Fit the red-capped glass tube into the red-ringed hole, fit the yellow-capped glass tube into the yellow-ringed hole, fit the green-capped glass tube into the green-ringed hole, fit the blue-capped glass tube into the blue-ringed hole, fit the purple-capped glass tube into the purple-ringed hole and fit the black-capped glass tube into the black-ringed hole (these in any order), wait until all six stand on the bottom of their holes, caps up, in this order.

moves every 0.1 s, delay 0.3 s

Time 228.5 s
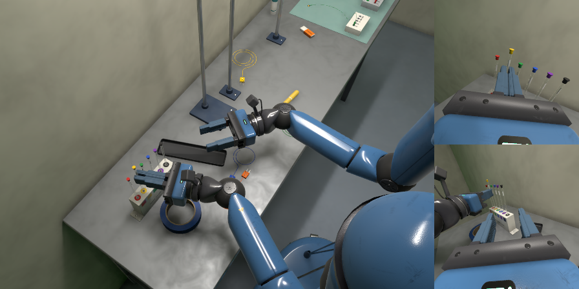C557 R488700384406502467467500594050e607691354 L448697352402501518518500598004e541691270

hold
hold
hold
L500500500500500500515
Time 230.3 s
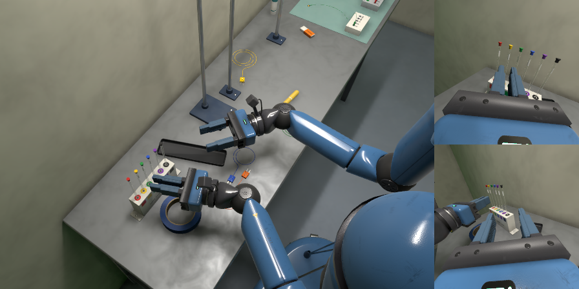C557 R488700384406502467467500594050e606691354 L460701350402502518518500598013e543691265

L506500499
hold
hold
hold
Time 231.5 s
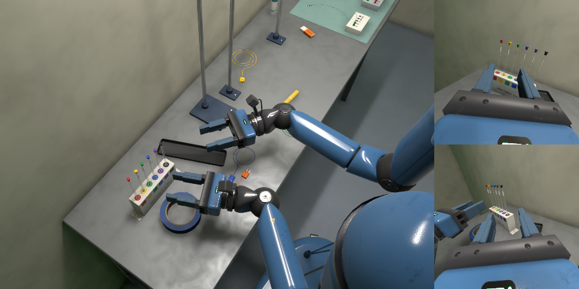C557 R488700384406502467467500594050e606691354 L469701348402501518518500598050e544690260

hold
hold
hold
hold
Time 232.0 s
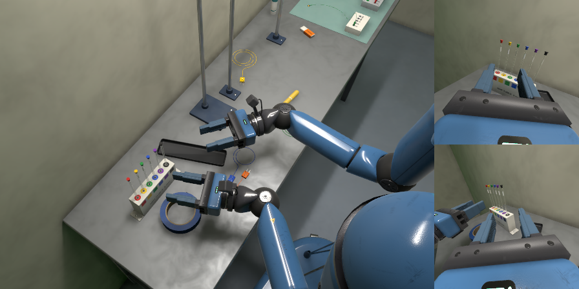C557 R488700384406502467467500594050e607691354 L469701348402501518518500598050e544690260

done
